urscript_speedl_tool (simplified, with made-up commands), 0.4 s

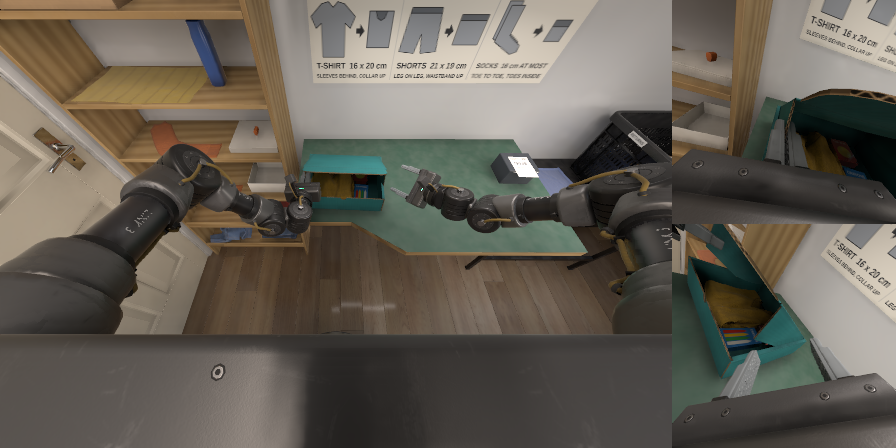R 218 561 541, -56 32 76, 39 -71 59, 70. L -105 574 574, 2 16 99, 100 -6 -2, 2. Base. Head 0 57. Camera 711, 0 84 54, 100 0 0

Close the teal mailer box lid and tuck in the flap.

right: speedl(in_tool([0.012, 0.003, 0.040, 0.18, 0.16, -0.54]), a=5)
right: rq_move(64)
left: speedl(in_tool([0.000, 0.000, 0.000, 0.00, 0.00, 0.00]), a=5)
left: rq_move(254)
set_base([0.000, 0.000, 0.000])
set_head([0.00, 0.00])
